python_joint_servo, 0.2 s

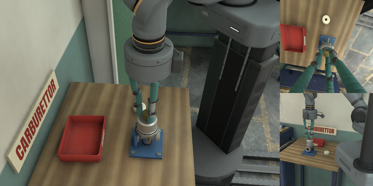R joints 2 -33 34 100 -14 54 -92, 546 191 132, -1 0 -100, -95 -30 0, 24. Torso joints 851. Base. Camera 808 557 619, -40 -61 -68, -83 55 0
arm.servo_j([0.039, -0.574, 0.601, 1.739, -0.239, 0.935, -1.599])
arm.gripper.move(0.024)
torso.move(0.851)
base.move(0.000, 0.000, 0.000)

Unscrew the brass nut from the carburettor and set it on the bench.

arm.servo_j([0.082, -0.633, 0.597, 1.735, -0.243, 0.935, -2.059])
arm.gripper.move(0.000)
